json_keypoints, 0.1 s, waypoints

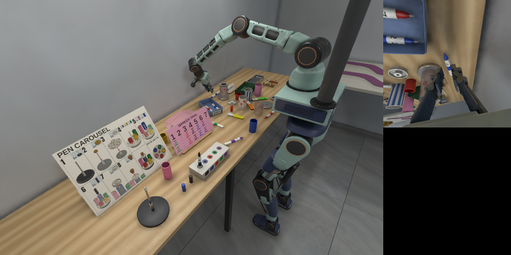R 647 -94 838, -1 -55 -84, 100 -1 0, 21. Base. Camera -157 963 1491, 56 -57 -60, -75 -65 -8
{"arm": {"points": [647.9, -27.7, 938.8, 626.5, -93.4, 838.5, 668.0, -93.8, 838.4]}, "base": [0.0, 0.0, 0.000]}

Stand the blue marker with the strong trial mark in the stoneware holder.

{"arm": {"points": [648.7, -41.7, 919.9, 627.4, -107.3, 819.4, 668.8, -107.7, 819.5]}, "base": [0.1, -0.5, 0.000]}
